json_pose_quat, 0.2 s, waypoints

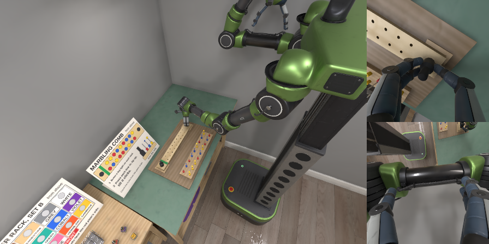R 260 -220 1525, 0 0 -100, 100 0 0, 126, tips 0 -75 146, 12 74 147, -12 74 147. L 624 64 854, -11 19 -98, 49 -84 -22, 19, tips 0 19 145, 12 -17 146, -12 -17 146. Base. Camera 77 759 1898, 42 -50 -76, -83 -55 -9
{"right": {"position": [0.260, -0.220, 1.525], "rotation": [0.001, -0.707, -0.707, 0.001], "gripper": 0.126, "thumb": [0.000, -0.075, 0.146], "index": [0.012, 0.074, 0.147], "middle": [-0.012, 0.074, 0.147]}, "left": {"position": [0.624, 0.064, 0.854], "rotation": [0.107, -0.960, -0.257, 0.026], "gripper": 0.019, "thumb": [0.000, 0.019, 0.145], "index": [0.012, -0.017, 0.146], "middle": [-0.012, -0.017, 0.146]}, "base": [0.000, 0.000, 0.000]}

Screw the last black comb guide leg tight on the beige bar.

{"right": {"position": [0.260, -0.220, 1.526], "rotation": [0.000, -0.707, -0.707, 0.001]}, "left": {"position": [0.622, 0.063, 0.853], "rotation": [0.099, -0.948, 0.302, -0.031], "gripper": 0.005, "thumb": [0.000, 0.007, 0.141], "index": [0.012, -0.007, 0.143], "middle": [-0.012, -0.007, 0.143]}}
